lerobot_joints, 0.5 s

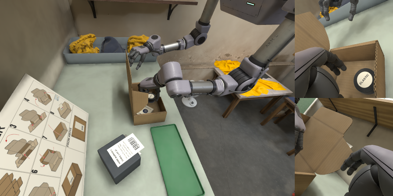R joints -9 10 89 -88 33 91, 488 -154 128, 53 36 -77, 64 43 64, 66, tips 15 6 124, 24 88 126, 5 88 125, -11 40 66, -27 37 60. L joints 4 -3 93 -153 76 123, 448 54 76, -1 0 -100, -57 82 0, 78, tips 15 0 124, 25 -94 125, 5 -94 125, -11 -40 66, -27 -38 60. Torso joints 531. Base. Camera 628 547 566, -23 -68 -70, -96 26 7
{"right_j1.pos": -9.0, "right_j2.pos": 10.1, "right_j3.pos": 88.7, "right_j4.pos": -88.0, "right_j5.pos": 33.5, "right_j6.pos": 91.0, "right_grip.pos": 69, "right_thumb_x.pos": 14.7, "right_thumb_y.pos": 6.3, "right_thumb_z.pos": 124.2, "right_index_x.pos": 24.2, "right_index_y.pos": 87.8, "right_index_z.pos": 125.5, "right_middle_x.pos": 5.0, "right_middle_y.pos": 87.7, "right_middle_z.pos": 125.1, "right_ring_x.pos": -11.3, "right_ring_y.pos": 40.2, "right_ring_z.pos": 66.3, "right_little_x.pos": -27.0, "right_little_y.pos": 37.4, "right_little_z.pos": 59.7, "left_j1.pos": 4.1, "left_j2.pos": -3.4, "left_j3.pos": 92.8, "left_j4.pos": -152.8, "left_j5.pos": 76.1, "left_j6.pos": 122.8, "left_grip.pos": 81, "left_thumb_x.pos": 15.0, "left_thumb_y.pos": -0.5, "left_thumb_z.pos": 124.2, "left_index_x.pos": 24.8, "left_index_y.pos": -93.6, "left_index_z.pos": 125.5, "left_middle_x.pos": 5.0, "left_middle_y.pos": -93.7, "left_middle_z.pos": 125.4, "left_ring_x.pos": -11.3, "left_ring_y.pos": -39.6, "left_ring_z.pos": 65.7, "left_little_x.pos": -27.1, "left_little_y.pos": -37.9, "left_little_z.pos": 59.6, "t1.pos": 530.8, "forward.pos": 0.0, "left.pos": 0.0, "turn_left.pos": 0.0}

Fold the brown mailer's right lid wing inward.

{"right_j1.pos": -8.8, "right_j2.pos": 9.9, "right_j3.pos": 88.5, "right_j4.pos": -88.2, "right_j5.pos": 33.0, "right_j6.pos": 91.2, "right_grip.pos": 87, "right_thumb_x.pos": 14.7, "right_thumb_y.pos": -2.7, "right_thumb_z.pos": 124.2, "right_index_x.pos": 25.2, "right_index_y.pos": 95.8, "right_index_z.pos": 125.5, "right_middle_x.pos": 5.0, "right_middle_y.pos": 95.7, "right_middle_z.pos": 125.1, "right_ring_x.pos": -11.2, "right_ring_y.pos": 40.0, "right_ring_z.pos": 67.0, "right_little_x.pos": -26.9, "right_little_y.pos": 37.2, "right_little_z.pos": 59.9, "left_j1.pos": 4.1, "left_j2.pos": -3.2, "left_j3.pos": 81.8, "left_j4.pos": -150.7, "left_j5.pos": 66.3, "left_j6.pos": 117.1, "left_grip.pos": 81, "left_thumb_x.pos": 14.9, "left_thumb_y.pos": -0.6, "left_thumb_z.pos": 124.2, "left_index_x.pos": 24.9, "left_index_y.pos": -93.2, "left_index_z.pos": 124.9, "left_middle_x.pos": 5.0, "left_middle_y.pos": -94.3, "left_middle_z.pos": 125.4, "left_ring_x.pos": -11.5, "left_ring_y.pos": -39.6, "left_ring_z.pos": 65.2, "left_little_x.pos": -27.2, "left_little_y.pos": -37.9, "left_little_z.pos": 59.0, "t1.pos": 530.8, "forward.pos": 0.0, "left.pos": 0.0, "turn_left.pos": 0.0}
